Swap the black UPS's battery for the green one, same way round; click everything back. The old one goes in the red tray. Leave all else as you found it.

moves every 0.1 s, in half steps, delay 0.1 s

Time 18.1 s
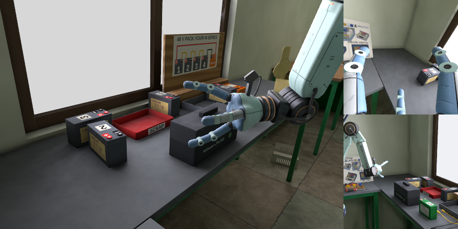C522 R516548376403507479481527594142t500418647i571541647m429541647e590461361

hold
R500494500
R500482500e502482498
R500466500e502466500
R500454502e502456496
R500450502e505454490
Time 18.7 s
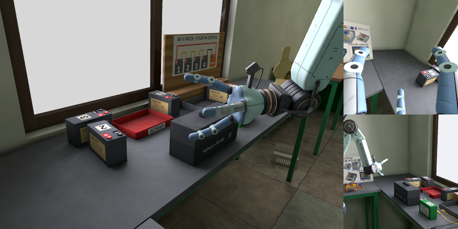C522 R516542376403507479481527594142t500418647i571541647m429541647e590457360

R500454500e503458494
R500458500e500458500
R498460500e498458504
R498466502e493462513
R500482500e490474519
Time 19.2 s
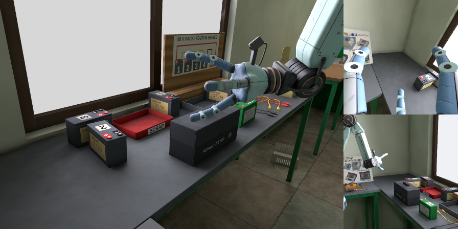C522 R516530376403507479481527594142t500418647i571541647m429541647e591445359

Re493492511
R500502500
hold
hold
hold
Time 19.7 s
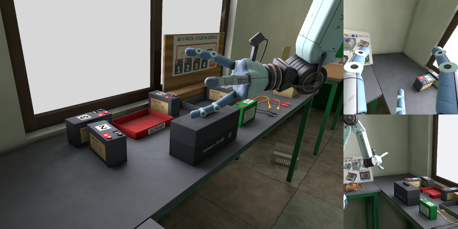C522 R516529376403507479481527594142t500418647i571541647m429541647e590442362

B504498500
B513492500
B526484500
B538478499
B546473499
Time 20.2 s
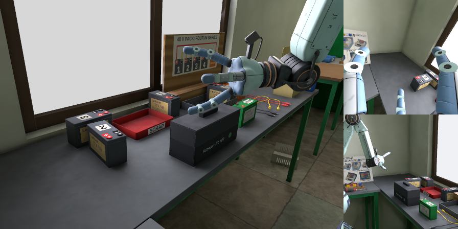C522 R515528384403507479481527595142t500418647i571541647m429541647e589442368

B550470499
B550470500
B547473500
B539477499
B529483499
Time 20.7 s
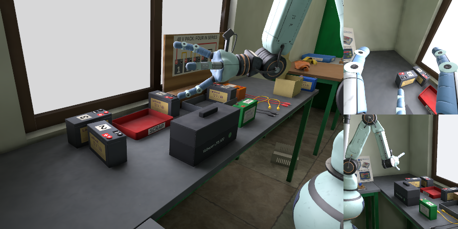C522 R508529415403507479482527594142t500418647i571541647m429541647e583442397

B516491500
hold
hold
hold
hold
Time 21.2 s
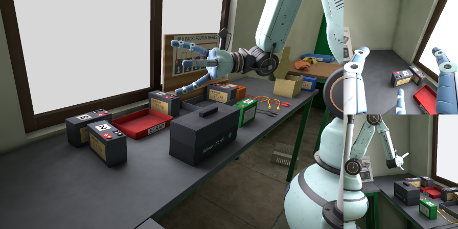C522 R507528421403507479482527594142t500418647i571541647m429541647e581442407

hold
hold
hold
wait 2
E505507
E519529
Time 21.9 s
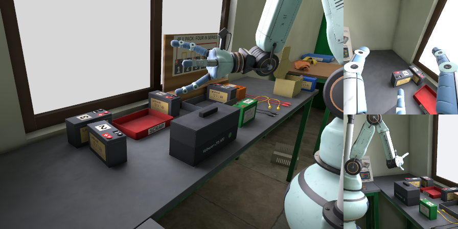C522 R507529421403507479482527594142t500418647i571541647m429541647e581442406

E537557
E551577
E550576
E536554
hold
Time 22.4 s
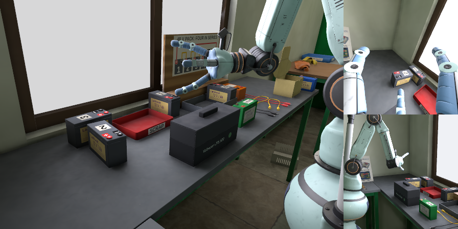C522 R507529421403507479482527594142t500418647i571541647m429541647e581442406

hold
hold
hold
hold
hold
R504502506518494485500t500504500i496498500m504498500
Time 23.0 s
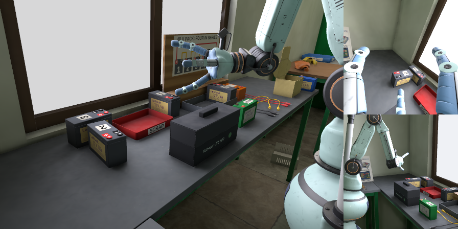C522 R507529421403507479482527594142t500418647i571541647m429541647e581442406

R510502514537488468500t500512500i490494500m510494500
R515500518545486463500i490494500m510494500
R513502517546486461500t500510499i491495499m509495499
R511502517544486460500t500507500i491495500m509495500
R511502517543486462500t500505500i490495500m510495500
